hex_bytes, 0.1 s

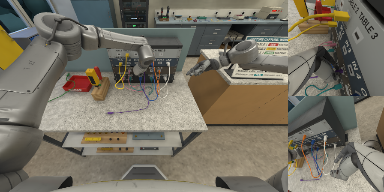R 269 332 470, -83 48 -29, 0 53 85, 14, tips 15 29 134, 16 72 136, 7 47 80, -11 43 71. L -7 418 619, 39 68 62, 86 -50 1, 5, tips 16 -34 134, 17 -60 136, 7 -48 68, -11 -46 60. Base. Head 0 48. Camera 1410, 0 75 67, 100 0 0

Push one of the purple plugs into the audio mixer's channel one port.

9057498AB7CE7D67AFDC58008008008008008008008008008008008008067D26C18027DB85AE747F88298017FA7C77FD8017F681280080B81B800800800800800
